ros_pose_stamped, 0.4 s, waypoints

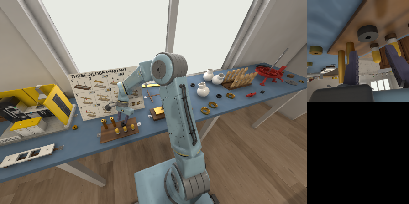R 456 231 913, -37 38 -85, -71 -70 0, 42. Base. Camera 18 158 1430, 69 -23 -69, -32 -95 0
pose: {position: {x: 0.4565, y: 0.2310, z: 0.9131}, orientation: {x: -0.887, y: 0.372, z: 0.252, w: 0.106}}
gripper: {position: 0.0417}
base: {forward: 0.0000, left: 0.0000, turn_left: 0.000}

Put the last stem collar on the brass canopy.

pose: {position: {x: 0.4542, y: 0.2284, z: 0.8842}, orientation: {x: -0.886, y: 0.372, z: 0.255, w: 0.106}}
gripper: {position: 0.0409}
